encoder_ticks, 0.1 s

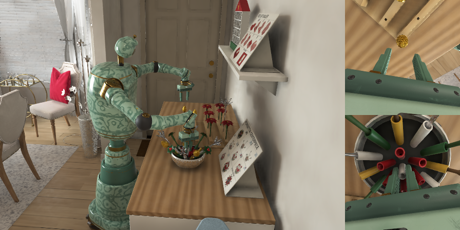R joints 69 41 -75 86 103 -104 -43, 514 -252 906, 0 0 -100, -88 -48 0, 15. L joints 96 69 -94 102 122 -104 11, 451 389 1026, 1 0 -100, -82 -57 -1, 48. Torso joints 372. Base. Camera 547 -1755 1691, -8 93 -35, 100 9 2
2829,2515,1200,3022,3218,868,1554,15,3137,2833,983,3212,3435,862,2169,48,372,0,0,2048

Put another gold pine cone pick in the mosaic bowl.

2824,2517,1200,3027,3211,875,1554,0,3110,2816,980,3192,3413,887,2150,48,372,0,0,2048
